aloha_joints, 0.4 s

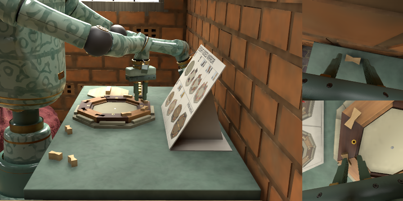R joints 71 -8 -90 65 98 -100 -15, 432 101 878, 0 0 -100, -86 -51 0, 23. L joints 54 27 -34 44 53 -69 28, 655 411 846, 42 12 -90, 12 -99 -7, 52. Torso joints 376. Base. Camera 611 -1245 1284, -10 95 -29, 99 11 2
[0.941, 0.478, -0.594, 0.766, 0.931, -1.203, 0.496, 0.47, 1.241, -0.144, -1.571, 1.139, 1.702, -1.745, -0.260, 0.20, 0.376, 0.000, 0.000, 0.000]

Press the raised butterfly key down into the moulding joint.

[0.943, 0.476, -0.594, 0.762, 0.930, -1.204, 0.496, 0.04, 1.240, -0.146, -1.571, 1.134, 1.701, -1.744, -0.263, 0.50, 0.376, 0.000, 0.000, 0.000]
